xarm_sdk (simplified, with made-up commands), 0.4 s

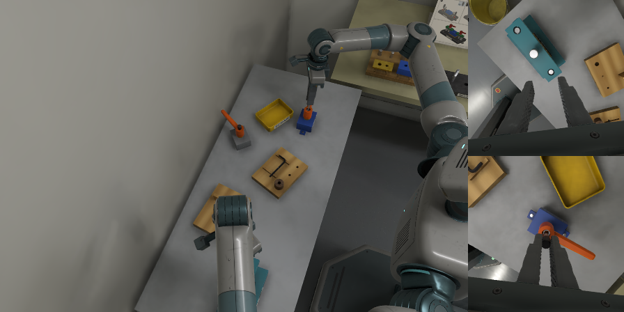R 516 -443 141, 0 12 -99, 37 -92 -11, 13. L 519 241 321, 0 0 -100, 87 -50 0, 40. Camera 345 535 1370, 24 -46 -86, -93 -37 -6
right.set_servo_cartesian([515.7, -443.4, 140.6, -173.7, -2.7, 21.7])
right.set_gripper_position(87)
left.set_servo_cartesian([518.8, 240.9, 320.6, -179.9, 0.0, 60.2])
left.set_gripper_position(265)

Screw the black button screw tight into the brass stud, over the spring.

right.set_servo_cartesian([516.0, -440.9, 117.7, -173.8, -2.7, 23.5])
right.set_gripper_position(1)
left.set_servo_cartesian([519.0, 240.8, 320.5, -179.9, 0.0, 60.2])
